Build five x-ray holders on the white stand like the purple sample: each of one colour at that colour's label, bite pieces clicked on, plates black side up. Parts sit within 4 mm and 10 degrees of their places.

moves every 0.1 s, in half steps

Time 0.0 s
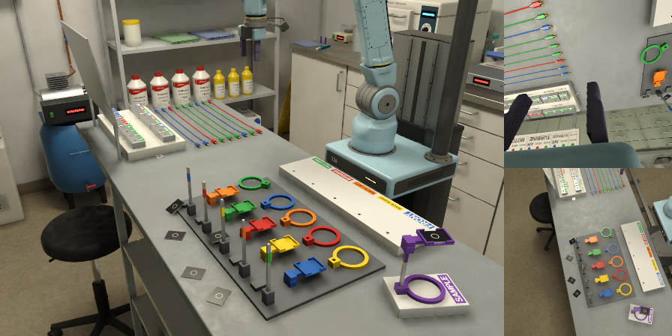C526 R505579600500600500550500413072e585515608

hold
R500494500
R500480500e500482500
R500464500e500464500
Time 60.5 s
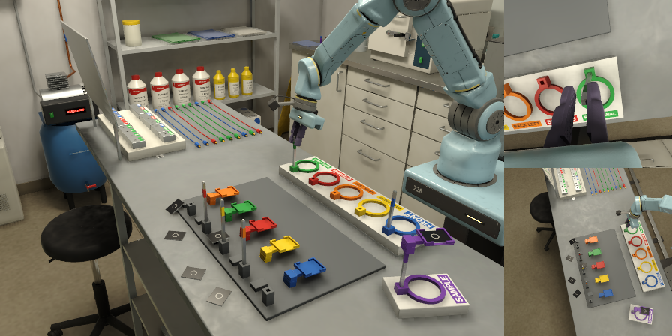C526 R531625544473595484450500587015e594521516

R499458502
R495460496500500500505
R484476482
R467492462
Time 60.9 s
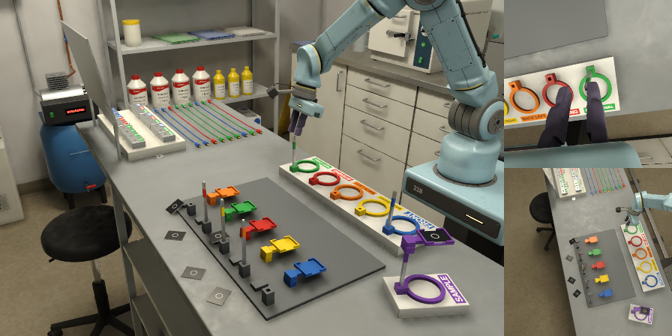C526 R529616543473595484450500587020e597518514

R444500436
R426502412
R416502401
R413502398
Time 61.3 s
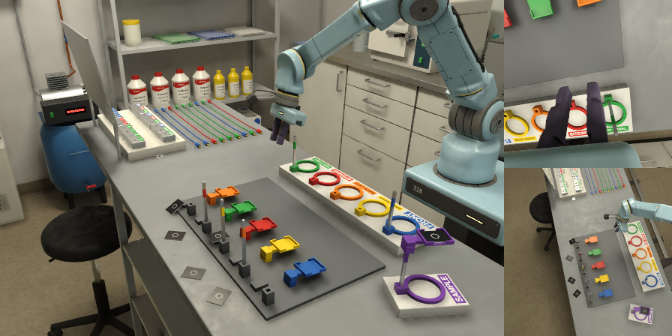C526 R514616526473595485450500587020e592526504

R411500397
R412500395
R411500397
R412502399
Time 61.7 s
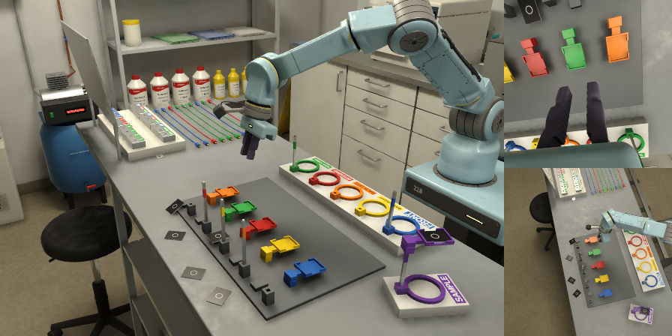C526 R495616503473595485451500587020e583540492

R420502407
R425500414
R433500427
R441502437
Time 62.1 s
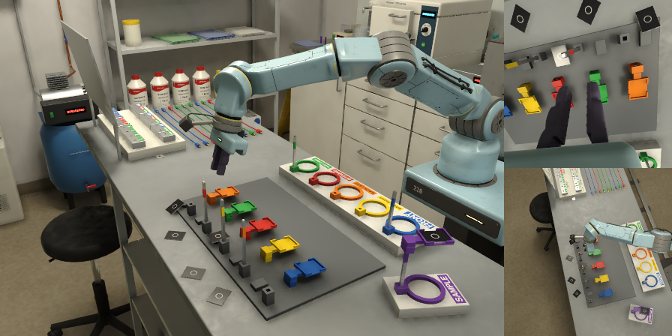C526 R480616486473595485451500587020e573557489

R456500453500498500500
R478500476
R492500494499500502500
hold
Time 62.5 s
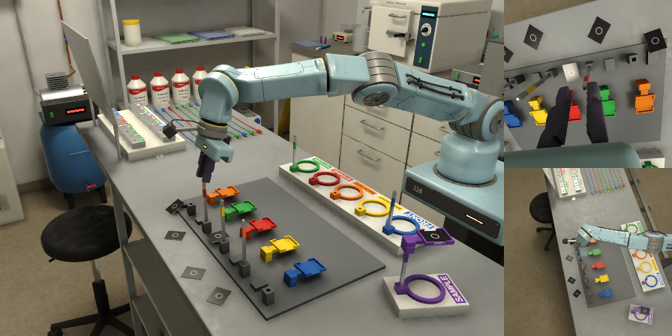C526 R472616478474595485450499587020e568565491

hold
hold
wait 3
R499500502
hold
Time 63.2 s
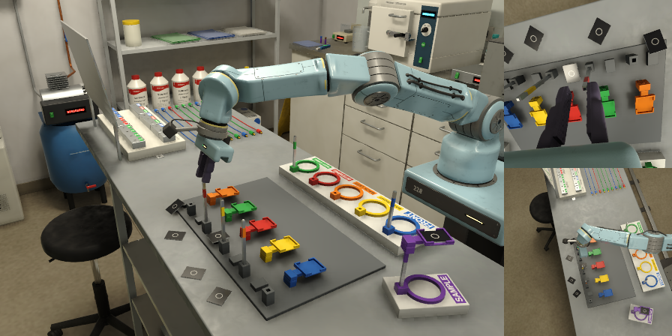C526 R472616478473595485450499587020e568565491

hold
hold
R501514498
R501526498
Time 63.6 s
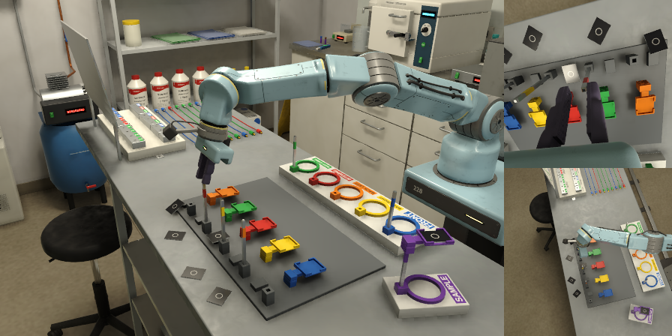C526 R472618478473595485450499587020e568566491

R502532496
R501528498
R501522498
R501518498
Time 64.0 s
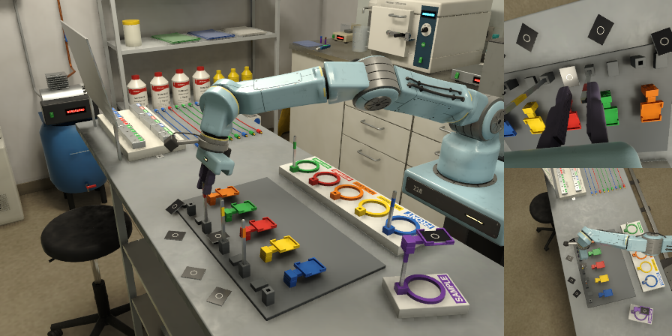C526 R472624477473595485450499587020e568567489

hold
R500502500
hold
R499500502500500500480
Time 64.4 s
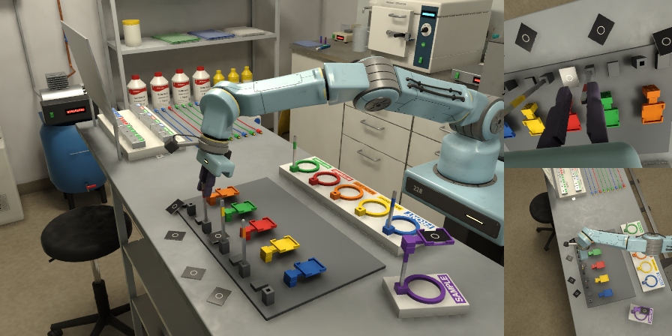C526 R472625477473595485450499587020e568568489

hold
R500500500
hold
hold
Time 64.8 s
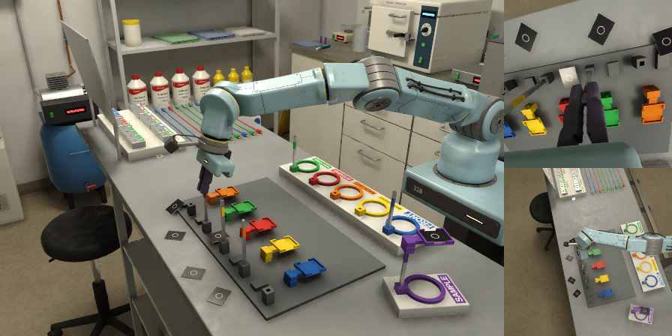C526 R472625477473595485450500587005e568568489

hold
hold
hold
R500484500
R500466500
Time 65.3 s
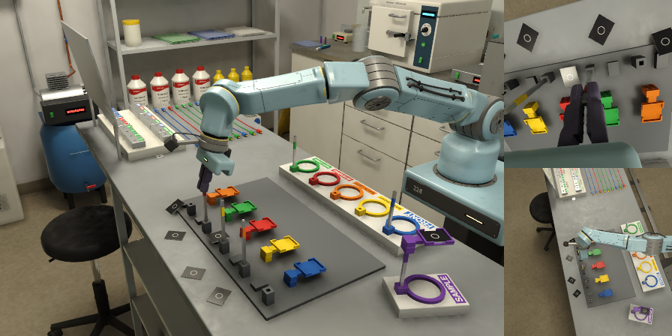C526 R472624477473595485450500587005e568567489

R501446503
R505440504
R519458516
R537480524e539448478
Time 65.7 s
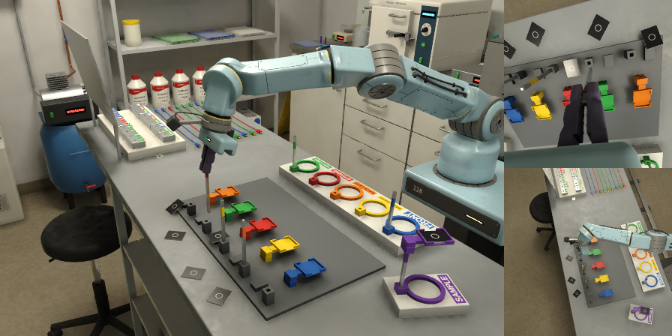C526 R475613479473595485450499587005e570561490

R554494536
R566498544
R574500550
R586500558
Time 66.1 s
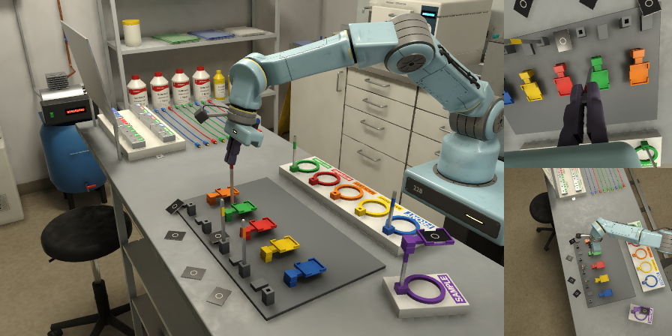C526 R490612489472595485450499587005e582546486

R594500564
R603500573
R608500575
R614500578
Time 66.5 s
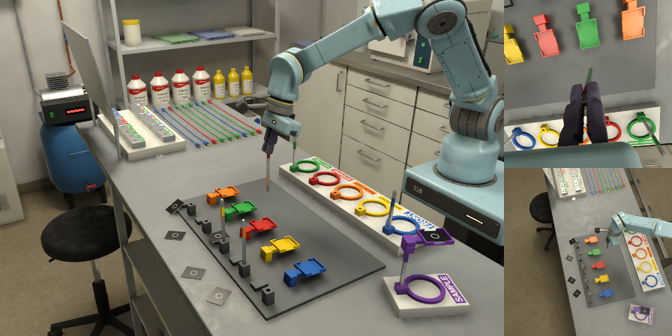C526 R510612503473595485450500587005e596529491

R611498579
R608500577
R603500573
R581502558
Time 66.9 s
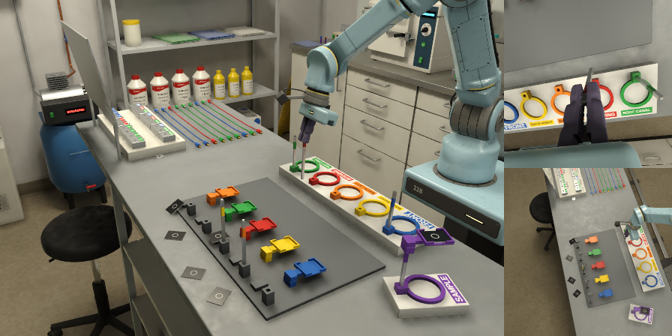C526 R537613520473595484450500586005e609515503

R556504540
R527504522
hold
hold
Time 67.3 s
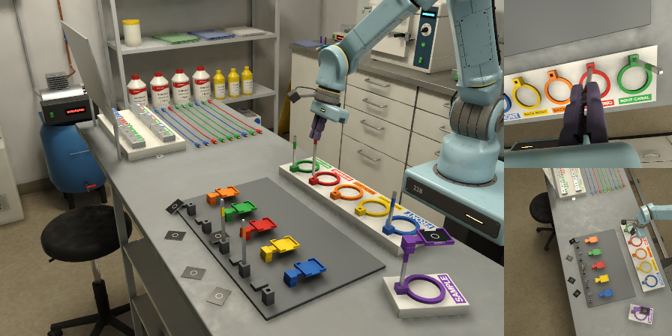C526 R542613524473595485450500587005e613512507

hold
R500500500
R501504498
R501508498
R501512498
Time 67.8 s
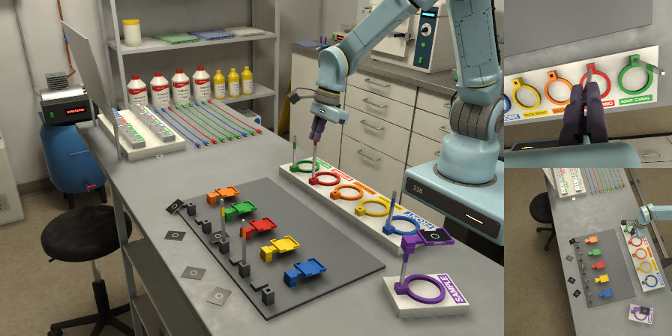C526 R542614524473595485450500587005e613512507

R500512500
R500510500
R500510500
R500512500
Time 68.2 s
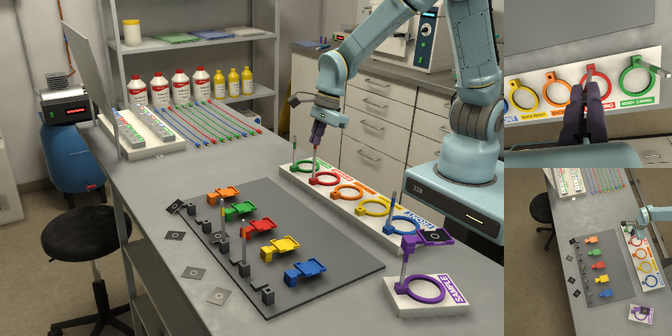C526 R542617524473595485450500587005e611513507

R500512500
R500510500
R500510500
R500512500
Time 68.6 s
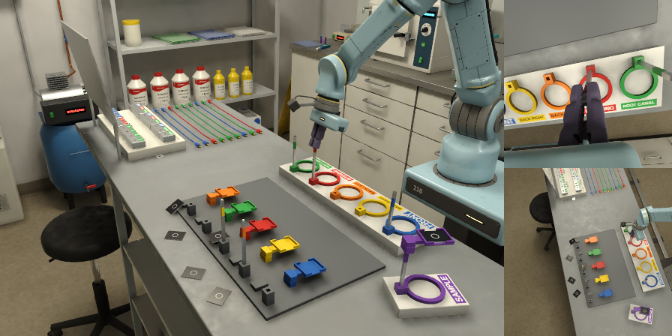C526 R542619524473595485450500587005e609514506

R502510501
hold
R500500500
hold
hold
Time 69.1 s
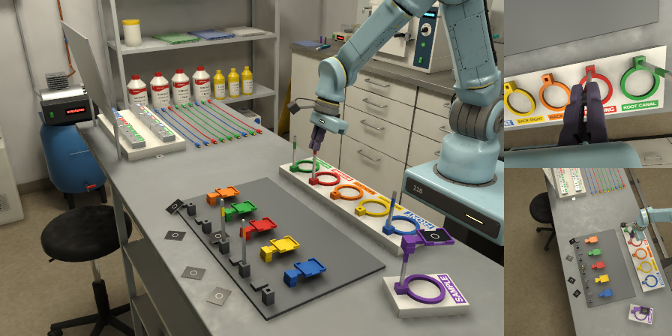C526 R542620524473595485450500587005e608514506

R500512500
R500522500
R500524500
R499518502500500500510
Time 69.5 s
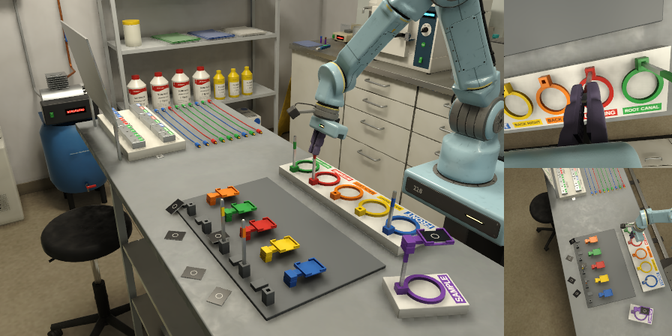C526 R542624524473595485450500587005e606516506

R500510500500500500509
hold
hold
hold
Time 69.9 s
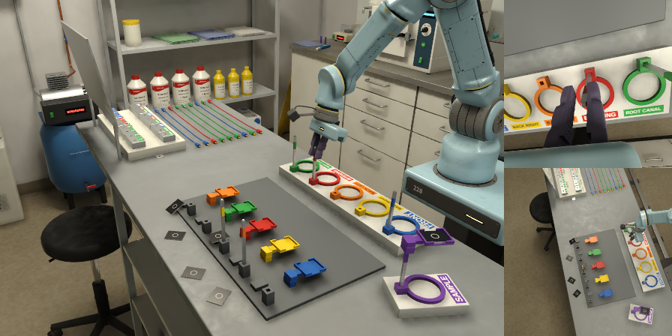C526 R542625524473595485450500587015e605516506

hold
R499484502
R496468503
R496458503
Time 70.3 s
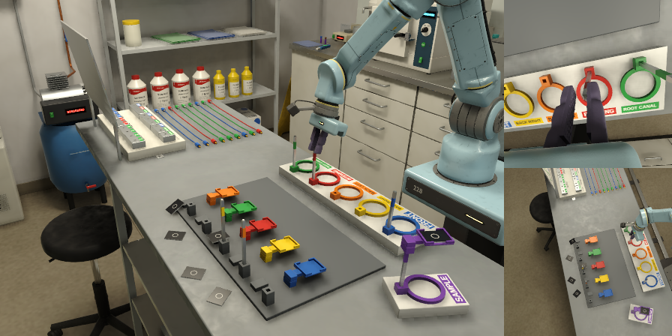C526 R542622524473595485450500587015e607515506

R496458498500500500505
R485474480
R468492461
R444502436
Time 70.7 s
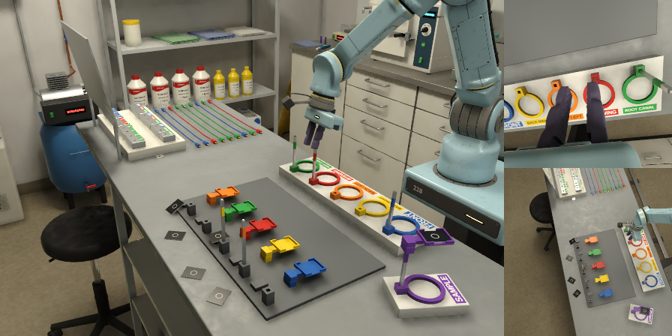C526 R538616520473595485450500587020e609514504

R426500417
R416500401
R412502395
R412502395
